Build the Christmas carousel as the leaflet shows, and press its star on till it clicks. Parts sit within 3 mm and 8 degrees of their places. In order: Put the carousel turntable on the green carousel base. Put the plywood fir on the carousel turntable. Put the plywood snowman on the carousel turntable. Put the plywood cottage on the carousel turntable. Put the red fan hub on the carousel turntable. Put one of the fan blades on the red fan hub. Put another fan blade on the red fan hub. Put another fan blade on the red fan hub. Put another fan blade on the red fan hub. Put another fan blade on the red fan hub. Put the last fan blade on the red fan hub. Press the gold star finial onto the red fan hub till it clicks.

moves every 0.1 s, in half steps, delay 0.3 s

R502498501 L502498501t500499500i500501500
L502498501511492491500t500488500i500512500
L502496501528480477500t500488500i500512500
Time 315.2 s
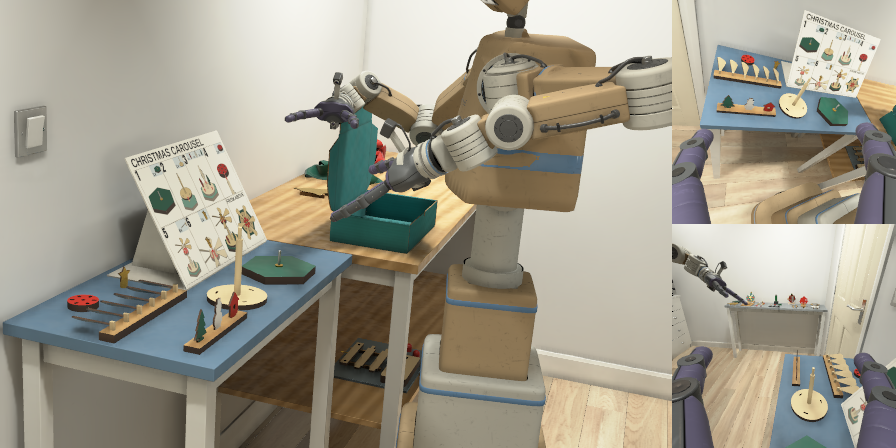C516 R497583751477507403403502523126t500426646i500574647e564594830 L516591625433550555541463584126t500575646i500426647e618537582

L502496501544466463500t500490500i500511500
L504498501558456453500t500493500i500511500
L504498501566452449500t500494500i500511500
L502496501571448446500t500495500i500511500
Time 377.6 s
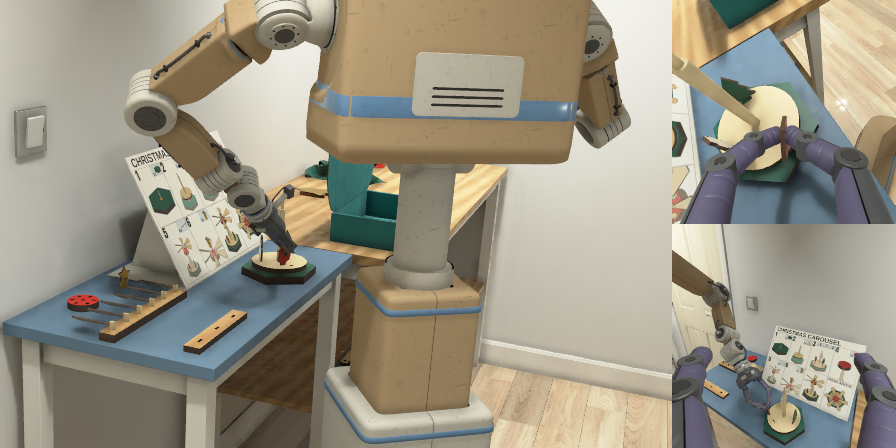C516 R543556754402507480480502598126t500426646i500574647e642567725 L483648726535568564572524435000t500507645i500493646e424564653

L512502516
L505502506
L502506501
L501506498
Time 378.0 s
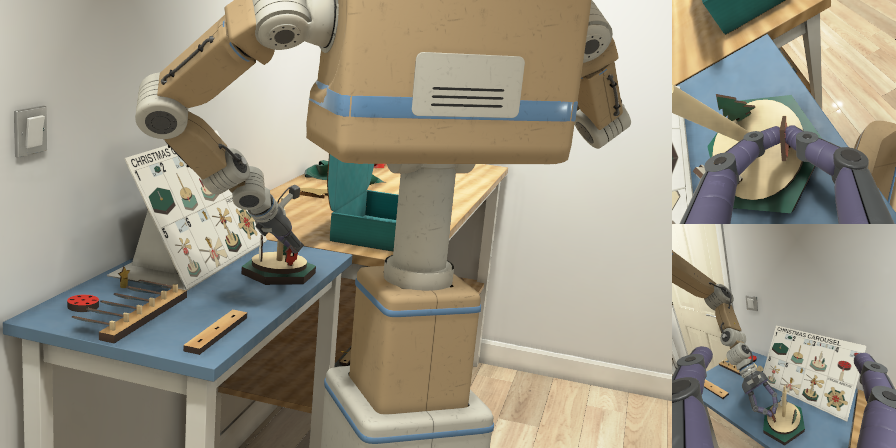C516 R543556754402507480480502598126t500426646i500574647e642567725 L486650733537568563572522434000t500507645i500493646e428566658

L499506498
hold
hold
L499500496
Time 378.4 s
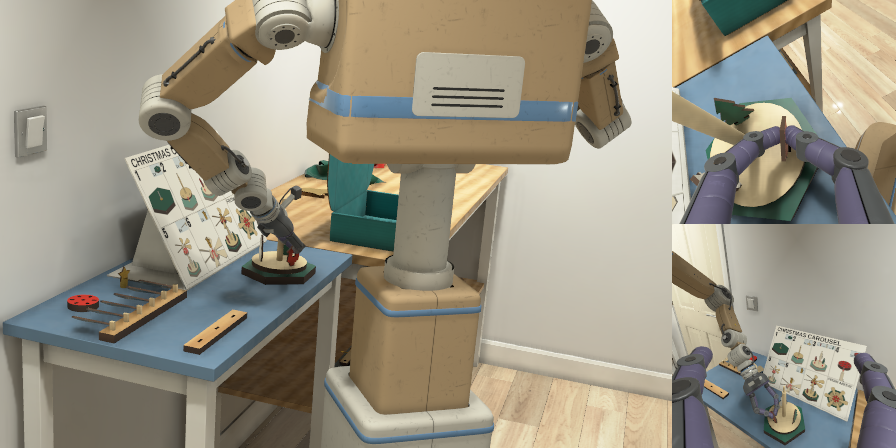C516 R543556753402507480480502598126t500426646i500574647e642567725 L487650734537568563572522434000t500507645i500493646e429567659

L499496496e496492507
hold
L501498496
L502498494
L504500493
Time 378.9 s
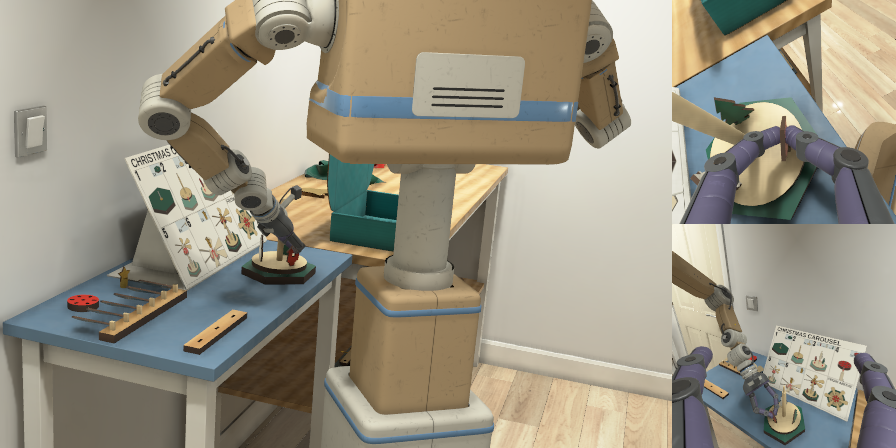C516 R543556754402507480480502598126t500426646i500574647e642567725 L487650734537568563572522434000t500507645i500493646e429566659

hold
L501498496
L498498499493500494500
L495498503489500488500
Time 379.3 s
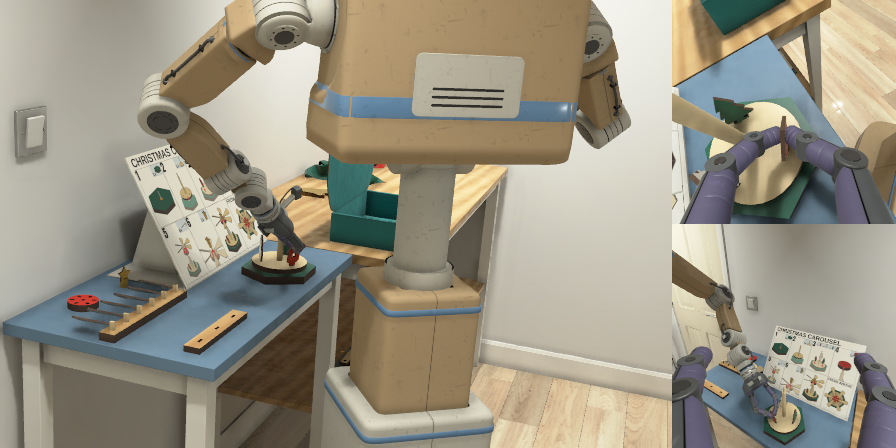C516 R543556754402507480480502598126t500426646i500574647e642568725 L487650733537568563572522434000t500507645i500493646e429566659

L494498505487500488500
L495500503488502490500
L495502503492502491500
L496502501493500494500
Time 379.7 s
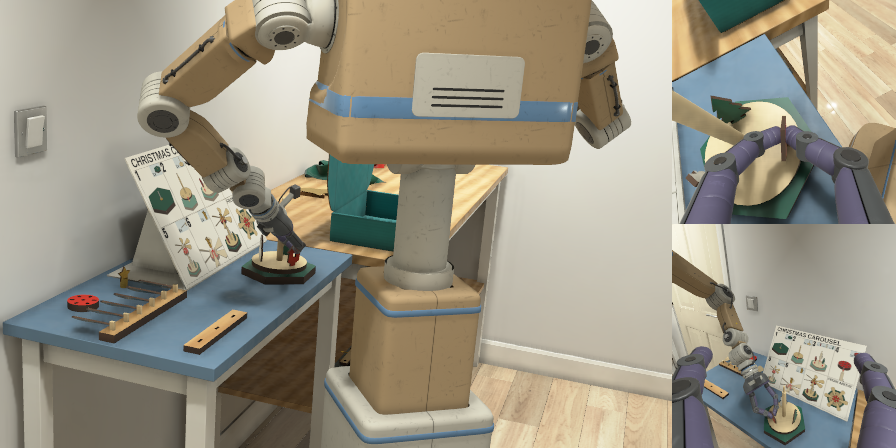C516 R543556754402507480480502598126t500426646i500574647e642567725 L487650733540569560573516433000t500507645i500493646e428565660

hold
hold
hold
L499496498
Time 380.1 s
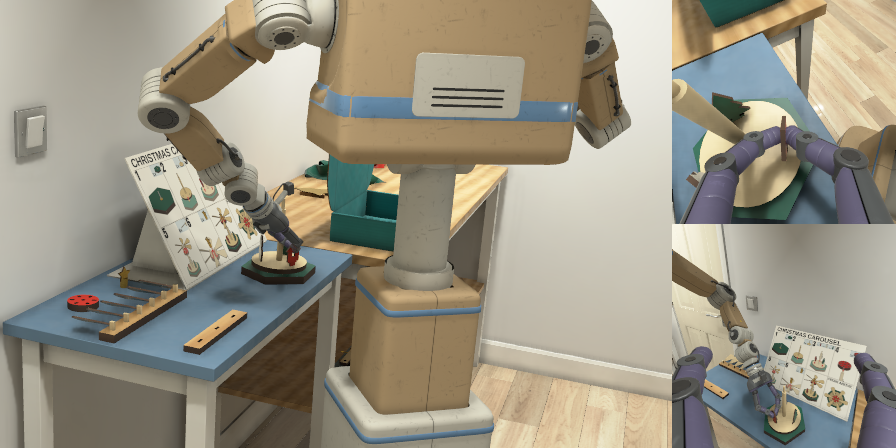C516 R543556754402507480480502598126t500426646i500574647e642567725 L486650734545570556573507432000t500507645i500493646e428564662

L499488496
L498482493501500502500
L496484486505500506500
L493490475508500507500
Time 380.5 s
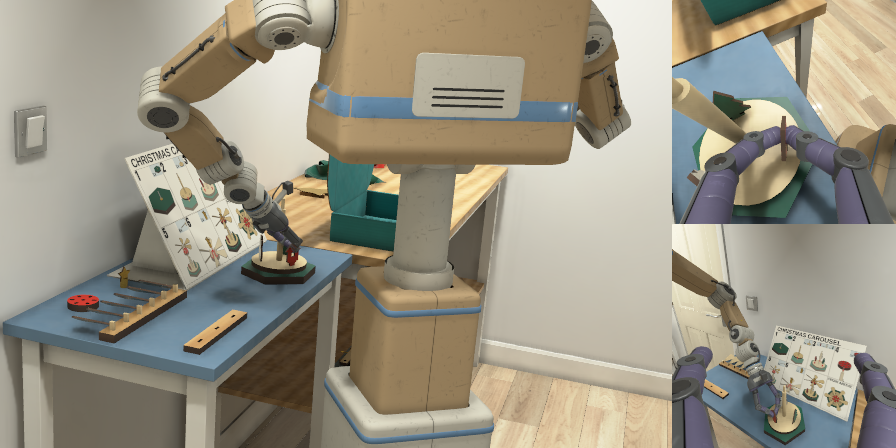C516 R543556754402507480480502598126t500426646i500574647e642568725 L486650734545571555573507432000t500507645i500493646e428564662

L487498467510498509500
L487500467509498511500
L488500471510500509500
L494500484
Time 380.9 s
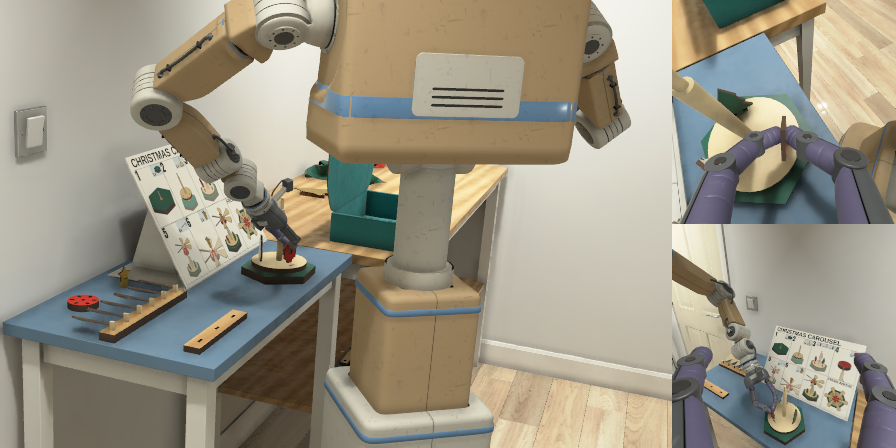C516 R543556754402507480480502598126t500426646i500574647e642568725 L484648731542570558573512432000t500507645i500493646e425562659

L498498493t500477487i500536475
L501498498
hold
hold
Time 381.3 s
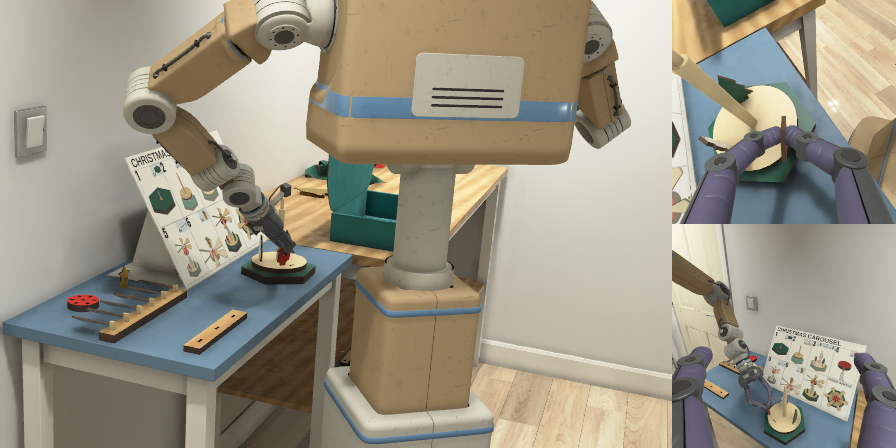C516 R543556753402507480480502598126t500426646i500574647e642567725 L482648726538569561572519433000t500507645i500493646e424563653

hold
hold
hold
hold
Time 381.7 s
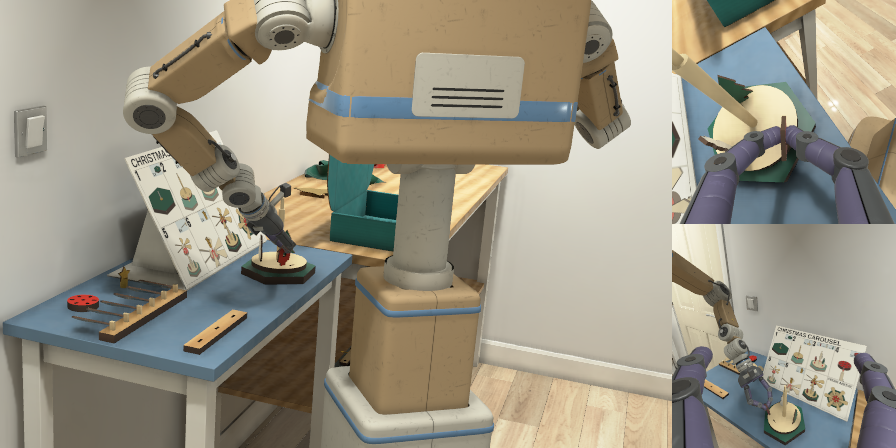C516 R543556754402507480480502598126t500426646i500574647e642567725 L482648726538569561572519433000t500507645i500493646e424563653

hold
L507500512502502499500
L515504527506502495500
L518504530
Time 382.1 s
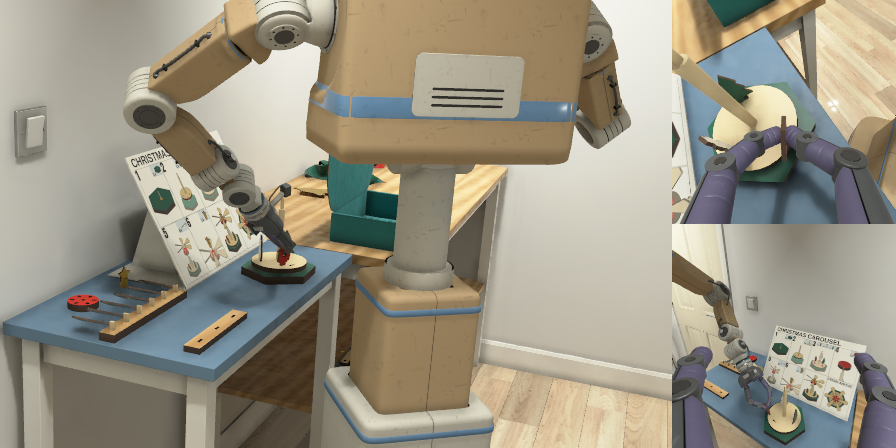C516 R543556754402507480480502598126t500426646i500574647e642568725 L482648726538569561572519433000t500507645i500493646e424563653

L517504526e519506529
L512502516
L505504506
L502504501
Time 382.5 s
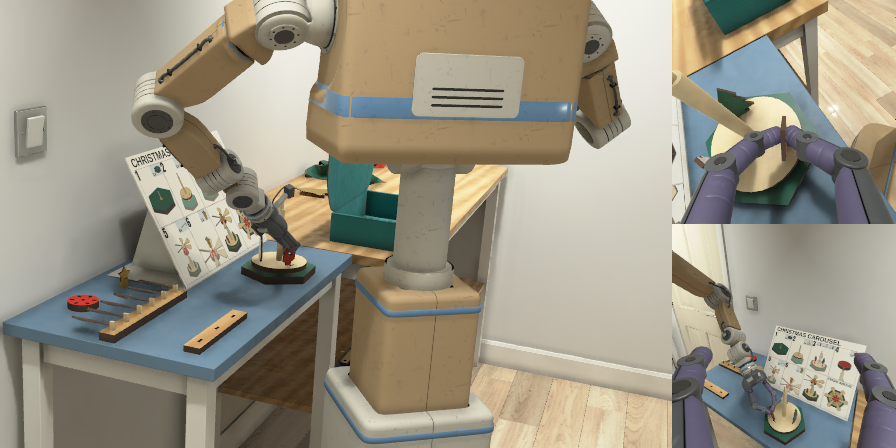C516 R543556754402507480480502598126t500426646i500574647e642568725 L485649732540567563572519433000t500507645i500493646e426565656

L501506498
hold
hold
hold
